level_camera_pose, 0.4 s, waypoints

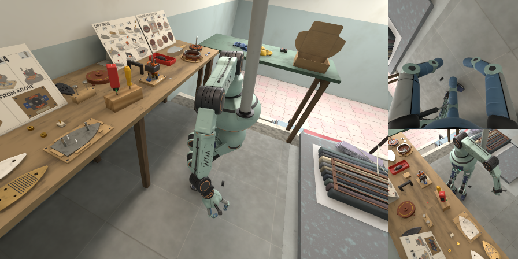R 220 897 424, 49 87 -6, -87 49 9, 45, tips 0 -31 147, 27 15 147, -27 15 147. Base. Camera 1412, 7 66 75, 99 -10 0
R555724356549587494413549509045t500500500i500500500m500500500 B500500500

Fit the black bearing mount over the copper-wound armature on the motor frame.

R566738367552586500415551513045
